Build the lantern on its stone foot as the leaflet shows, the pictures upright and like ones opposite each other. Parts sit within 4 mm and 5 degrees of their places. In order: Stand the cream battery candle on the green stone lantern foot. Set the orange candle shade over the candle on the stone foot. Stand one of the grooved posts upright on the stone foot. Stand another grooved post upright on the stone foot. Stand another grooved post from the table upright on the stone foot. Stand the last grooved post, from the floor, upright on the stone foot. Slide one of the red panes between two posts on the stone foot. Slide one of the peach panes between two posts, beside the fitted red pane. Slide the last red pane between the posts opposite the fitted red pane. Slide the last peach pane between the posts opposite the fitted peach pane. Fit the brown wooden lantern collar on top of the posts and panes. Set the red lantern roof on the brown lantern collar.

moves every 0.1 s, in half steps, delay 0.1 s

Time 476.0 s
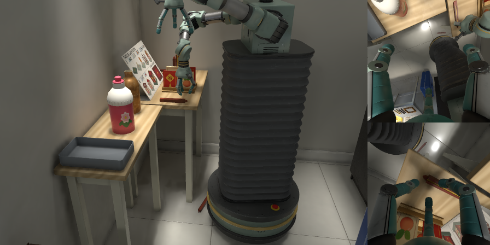C527 R502665675500600500401500516046t500469647i527516647m473515646e516577737 L493564617500600500498500600142t500582647i571459647m429459647e519518553

R504560500
R502536500500500502500
hold
hold
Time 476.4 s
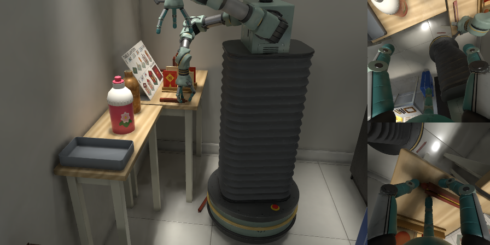C527 R502675675501600500401501516046t500469647i527516647m473515646e517582735 L492564617500600500498500600142t500582647i571459647m429459647e519518553

R502498498
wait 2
Ri496498501m504498501
hold
Ri496498501m504498501
